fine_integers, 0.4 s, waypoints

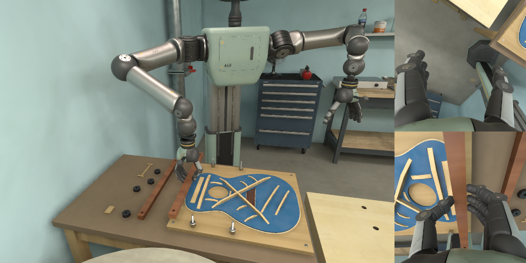R 418 -300 101, 1 0 -100, -41 -91 0, 20, tips 0 -20 144, 23 19 146, 0 19 146, -23 19 146. L 371 414 276, -1 1 -100, 0 -100 -1, 126, tips 0 76 145, 23 -74 147, 0 -74 147, -23 -74 147. Base. Camera 1226 -391 670, -90 15 -41, 17 98 -3
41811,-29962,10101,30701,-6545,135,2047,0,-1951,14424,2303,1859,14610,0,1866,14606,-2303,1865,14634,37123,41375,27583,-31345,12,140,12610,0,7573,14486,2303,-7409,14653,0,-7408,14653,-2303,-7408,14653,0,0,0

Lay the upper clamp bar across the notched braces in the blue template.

46628,-14925,10168,30718,-6540,136,580,0,9,13639,2303,874,14268,0,879,14264,-2303,701,14255,37096,41481,27554,-31359,13,118,12610,0,7576,14485,2303,-7410,14652,0,-7410,14652,-2303,-7410,14652,7,7,3
